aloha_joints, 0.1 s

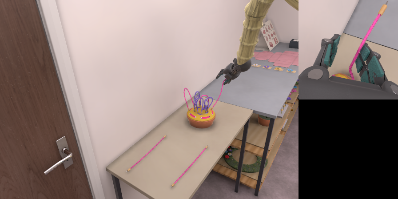R joints 129 -8 -23 118 10 27 -102, 762 -464 238, 60 -45 -66, -78 -19 -59, 48. Torso joints 742. Base. Camera 282 865 847, 56 -68 -48, -79 -61 -8
[2.255, -0.137, -0.396, 2.051, 0.167, 0.479, -1.780, 0.43, 0.742, 0.000, 0.000, 0.000]

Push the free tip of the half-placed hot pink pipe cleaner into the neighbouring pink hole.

[2.221, -0.156, -0.397, 2.081, 0.233, 0.625, -1.734, 0.40, 0.742, 0.000, 0.000, 0.000]
